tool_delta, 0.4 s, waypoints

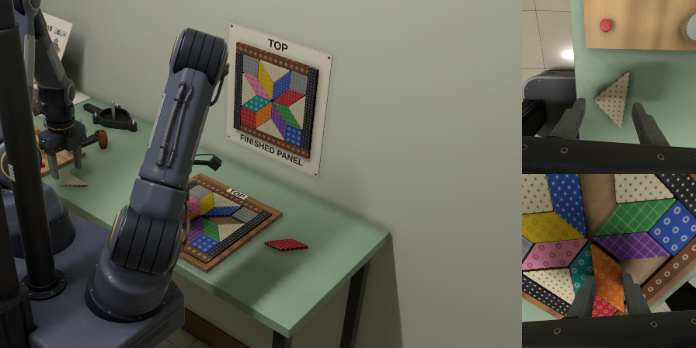R -148 950 1300, 1 100 0, 13 0 -99, 34. L -457 946 1468, 0 100 0, 66 0 75, 60. Camera 991, 3 54 84, 100 -5 0

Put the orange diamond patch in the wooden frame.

R501501501500500500495 L499500500
